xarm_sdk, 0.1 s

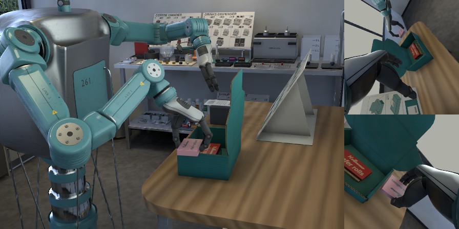R 480 -103 124, 0 0 -100, 100 4 0, 51, tips 15 12 124, 21 78 125, 4 79 125. L 461 264 203, 33 9 -94, -26 97 0, 92, tips 15 7 125, 21 -100 126, 4 -100 126. Base. Camera 759 -1071 539, -31 90 -31, 95 31 -5
right.set_servo_cartesian([480.4, -103.3, 123.9, 179.8, 0.3, 92.2])
right.set_gripper_position(450)
right.move_thumb(15.0, 12.5, 124.4)
right.move_index(21.1, 78.0, 125.2)
right.move_middle(4.1, 78.7, 125.1)
left.set_servo_cartesian([461.2, 264.5, 202.7, 179.9, 20.0, -164.9])
left.set_gripper_position(814)
left.move_thumb(15.1, 6.6, 124.7)
left.move_index(21.2, -100.5, 125.7)
left.move_middle(3.7, -100.2, 125.5)
base.move(0.0, 0.0, 0.0)

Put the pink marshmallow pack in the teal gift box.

right.set_servo_cartesian([480.9, -52.6, 122.9, 179.9, -0.2, 91.5])
right.set_gripper_position(317)
right.move_thumb(16.3, 26.5, 123.2)
right.move_index(20.3, 69.0, 124.2)
right.move_middle(4.3, 73.5, 124.3)
left.set_servo_cartesian([461.3, 264.5, 202.6, 179.9, 20.0, -164.9])
left.set_gripper_position(812)
left.move_thumb(15.2, 6.6, 124.8)
left.move_middle(3.7, -100.4, 125.5)
base.move(0.1, 0.0, 0.0)
